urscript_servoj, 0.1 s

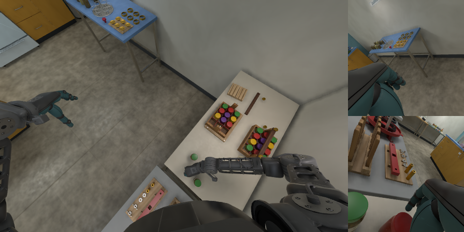R joints 12 50 -89 105 43 -23 -41, 106 -106 876, 1 0 -100, -16 99 0, 38, tips 15 10 125, 15 83 126, 6 43 74, -10 41 66. L joints 8 62 8 130 56 -89 31, 461 363 1350, 0 0 -100, -100 0 0, 96, tips 15 12 123, 21 -106 124, 4 -106 125, -13 -107 122. Torso joints 645. Base. Camera 213 -10 1781, 33 -6 -94, -18 -98 0
servoj([0.2020, 0.8781, -1.5589, 1.8389, 0.7470, -0.3934, -0.7153]) # right
rq_move(154) # right
set_thumb([0.015, 0.010, 0.125]) # right
set_index([0.015, 0.083, 0.126]) # right
set_middle([0.006, 0.043, 0.074]) # right
set_ring([-0.010, 0.041, 0.066]) # right
servoj([0.1418, 1.0738, 0.1457, 2.2669, 0.9826, -1.5576, 0.5360]) # left
rq_move(0) # left
set_thumb([0.015, 0.012, 0.123]) # left
set_index([0.021, -0.106, 0.124]) # left
set_middle([0.004, -0.106, 0.125]) # left
set_ring([-0.013, -0.107, 0.122]) # left
set_torso([0.645])
set_base([0.000, 0.000, 0.0000])

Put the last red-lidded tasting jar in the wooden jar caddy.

rq_move(167) # right
set_thumb([0.015, 0.014, 0.125]) # right
set_index([0.015, 0.080, 0.126]) # right
set_ring([-0.010, 0.041, 0.065]) # right
